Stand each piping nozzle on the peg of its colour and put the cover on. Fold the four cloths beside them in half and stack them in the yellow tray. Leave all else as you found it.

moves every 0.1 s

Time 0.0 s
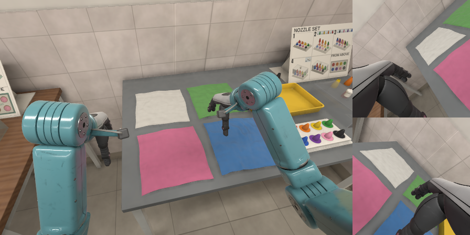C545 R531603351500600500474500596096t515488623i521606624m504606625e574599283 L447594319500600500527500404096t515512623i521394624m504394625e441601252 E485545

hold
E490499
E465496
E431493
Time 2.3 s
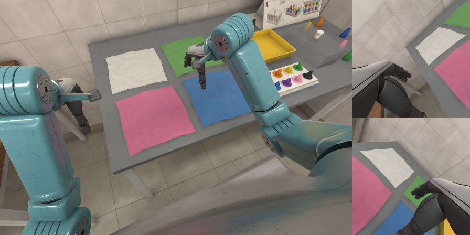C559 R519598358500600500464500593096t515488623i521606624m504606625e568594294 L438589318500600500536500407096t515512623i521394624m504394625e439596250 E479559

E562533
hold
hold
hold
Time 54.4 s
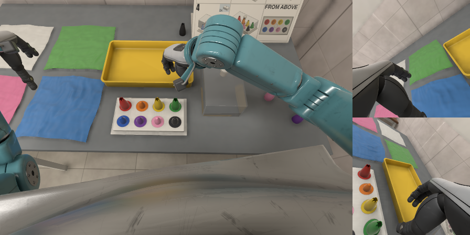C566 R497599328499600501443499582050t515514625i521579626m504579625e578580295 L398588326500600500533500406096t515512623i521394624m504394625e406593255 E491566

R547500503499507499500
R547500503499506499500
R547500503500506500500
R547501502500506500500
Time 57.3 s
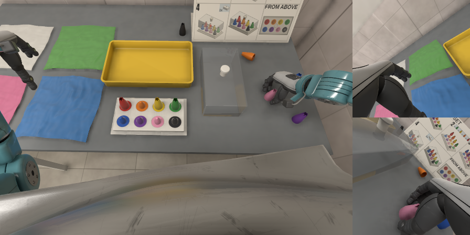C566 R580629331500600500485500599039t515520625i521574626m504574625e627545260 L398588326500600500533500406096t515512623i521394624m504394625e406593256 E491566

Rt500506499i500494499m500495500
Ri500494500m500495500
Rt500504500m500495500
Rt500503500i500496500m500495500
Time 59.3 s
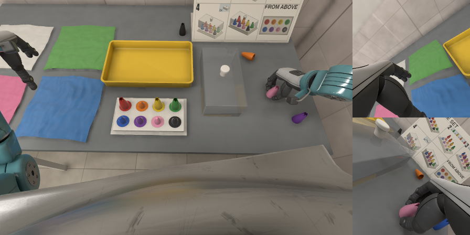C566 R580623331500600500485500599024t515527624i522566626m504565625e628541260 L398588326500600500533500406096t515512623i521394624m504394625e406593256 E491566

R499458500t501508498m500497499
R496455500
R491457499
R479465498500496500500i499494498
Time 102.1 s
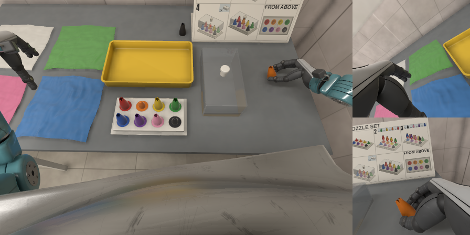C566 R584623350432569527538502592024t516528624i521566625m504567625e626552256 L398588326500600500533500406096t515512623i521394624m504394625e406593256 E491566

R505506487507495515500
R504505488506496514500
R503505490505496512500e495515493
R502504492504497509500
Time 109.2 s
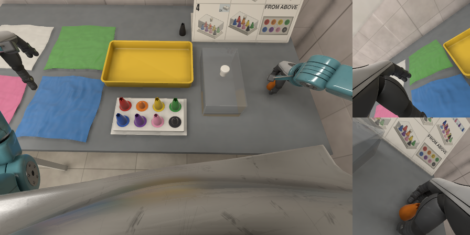C566 R585629343500600499530501595045t515517624i521576625m504577625e622556266 L398588326500600500533500406096t515512623i521394624m504394625e406593255 E491566

Rt500504500i500495500m500496500
Rt500503500i500495500m500496500
Rt500504500i500496500m500496500
Ri500496500m500496500
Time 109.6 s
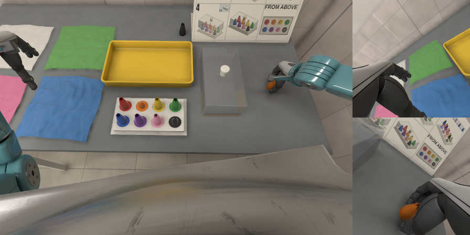C566 R585629343500600499530501595035t515521624i521570625m504572625e622556266 L398588326500600500533500406096t515512623i521394624m504394625e406593255 E491566

Rt500503500i500496500m500496500
Rt500504500i500496500m500496500
Ri500495500m500496500
Rt500504500i500495500m500496500
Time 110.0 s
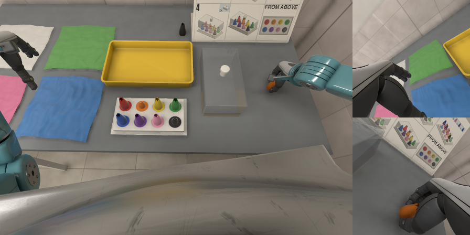C566 R585629343500600499530501595027t515525624i521566625m504568625e622556266 L398588326500600500533500406096t515512623i521394624m504394625e406593255 E491566

Rt500499500i500501500m500496500
Ri500501500m500496501
Rm500496501
Rt500503500i500498500m500501500
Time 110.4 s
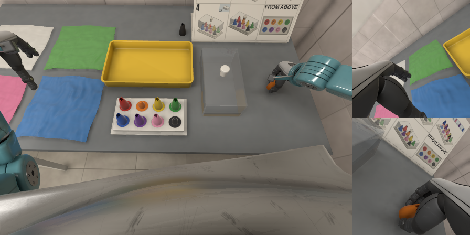C566 R585629343500600499530501595027t515523624i521566626m504564626e622556266 L398588326500600500533500406096t515512623i521394624m504394625e406593255 E491566

Rt500507499i500495499m500500499
Rt500508499
Rt500505499m500498499
Rt500505499
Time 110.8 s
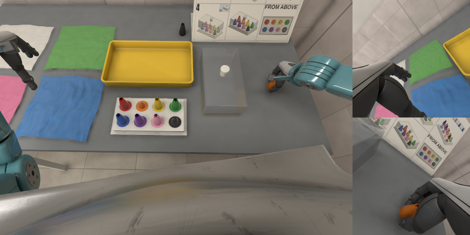C566 R585629343500600499530501595024t515525624i521565625m504565625e622556266 L398588326500600500533500406096t515512623i521394624m504394625e406593255 E491566

Rt501506499i500495499m500497499
Rt501507499
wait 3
Rt501508498
hold
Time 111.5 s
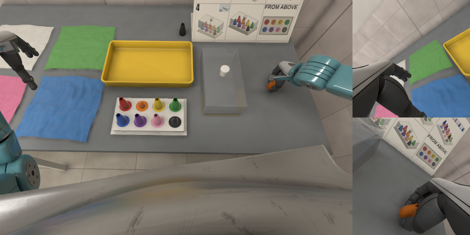C566 R585629343500600499530501595023t515526624i522564626m504564625e622556266 L398588326500600500533500406096t515512623i521394624m504394625e406593255 E491566

R500501500i499495498
Ri499494498m500497499
hold
R500501500
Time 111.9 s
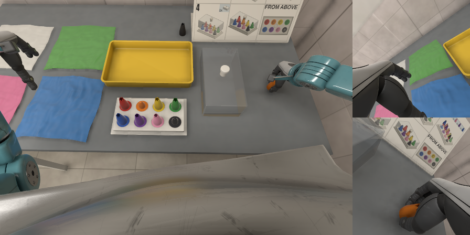C566 R585629343500600499530501595023t515526624i521564625m504564625e622557266 L398588326500600500533500406096t515512623i521394624m504394625e406593255 E491566

hold
Rt501509498
R500493500m500497499
R500482500
R500468500
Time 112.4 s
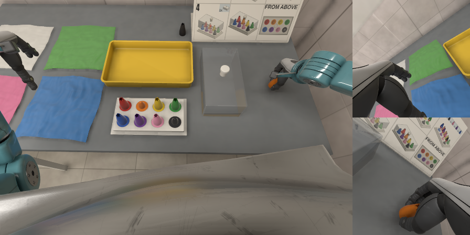C566 R585626343500600499530501595023t515526624i521564625m504564625e623555265 L398588326500600500533500406096t515512623i521394624m504394625e406593255 E491566

R500457500
R496453499
R491454498
R485464496500496500500
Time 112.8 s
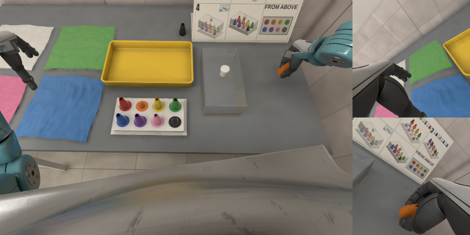C566 R583605342500600500530500595023t515526624i521564625m504564625e625545265 L398588326500600500533500406096t515512623i521394624m504394625e406593255 E491566

R479476494500490500500
R473487492500485500500
R467493491500483500500
R463496490500483500500
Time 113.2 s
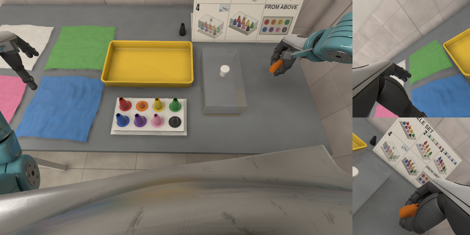C566 R570600338500600500508500600023t515526624i521564625m504564625e625545267 L398588326500600500533500406096t515512623i521394624m504394625e406593255 E491566

R462497490500484500500
R462497490500484500500e492515511
R462498489500483500500
R460498489500483500500
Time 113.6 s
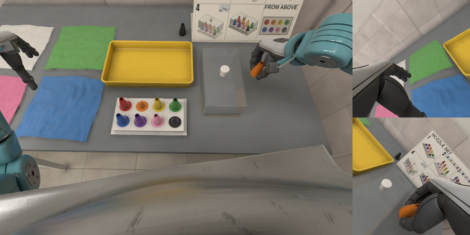C566 R554599334501600500484500599023t515526624i521564625m504564625e622552271 L398588326500600500533500406096t515512623i521394624m504394625e406593255 E491566

R459498490500484500500
R456499492500485501500
R454500492499487501500
R453501492499489500500
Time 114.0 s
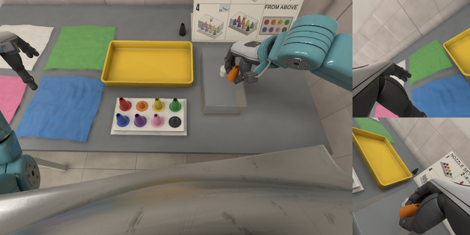C566 R535598330500600500464500593023t515526624i521564625m504564625e613563279 L398588326500600500533500406096t515512623i521394624m504394625e406593255 E491566

R452501493500490500500
R452501494500490501500
R452501494500489500500
R452501493500489500500e462513523
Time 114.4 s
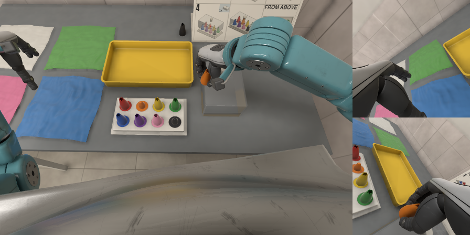C566 R517599328500600500451501587023t515526624i521564625m504564625e597573290 L398588326500600500533500406096t515512623i521394624m504394625e406593255 E491566

R452501494501489501500e462510521
R453501493500490501500e461509518
R453502493500490500500e460507516
R452503492500492500500
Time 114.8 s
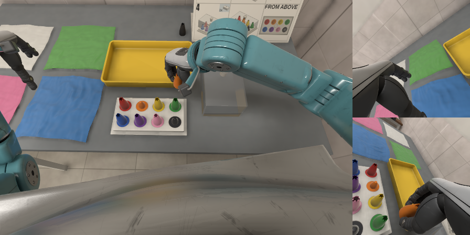C566 R494599324500600500437500578023t515526624i521564625m504564625e580576298 L398588326500600500533500406096t515512623i521394624m504394625e406593256 E491566

R452504492500494501500
R453505492500496501500
R453506491500497500500
R456511491500497500500
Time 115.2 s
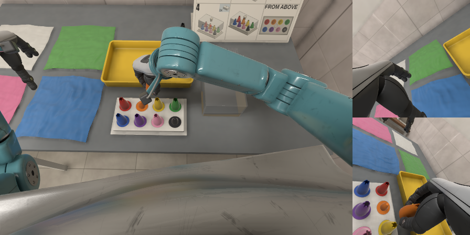C566 R473602320501600499433501574023t515526624i521564625m504564625e561579301 L398588326500600500533500406096t515512623i521394624m504394625e406593255 E491566

R461519493501497501500
R474527495
R489533497
R498530499500500500500
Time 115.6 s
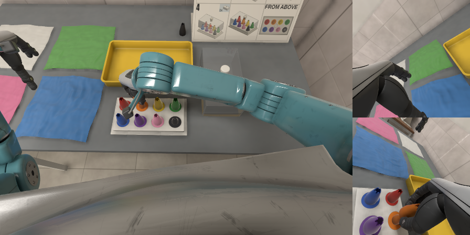C566 R464614318500600500431500573023t515526624i521564625m504564625e552583298 L398588326500600500533500406096t515512623i521394624m504394625e406593256 E491566

R501523500e505505495
R500513500
R500505500
R500501500
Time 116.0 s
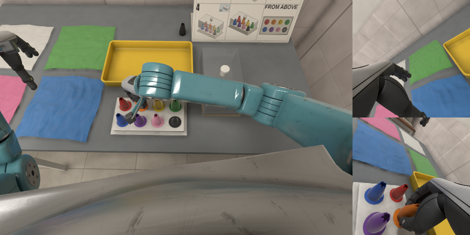C566 R464619319500600500431500573023t515526624i521564625m504564625e553584296 L398588326500600500533500406096t515512623i521394624m504394625e406593255 E491566

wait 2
R501502500
R501504500
R500505501
R500506501
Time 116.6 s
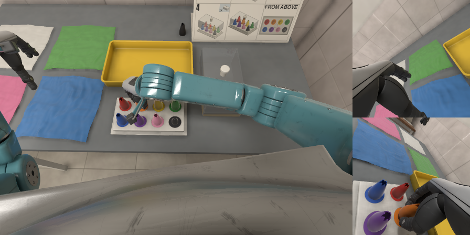C566 R464620319500600500431500573023t515526624i521564625m504564625e553585296 L398588326500600500533500406096t515512623i521394624m504394625e406593255 E491566

R500506500
R501506500
R501505500
R500506500t500509498m500496498
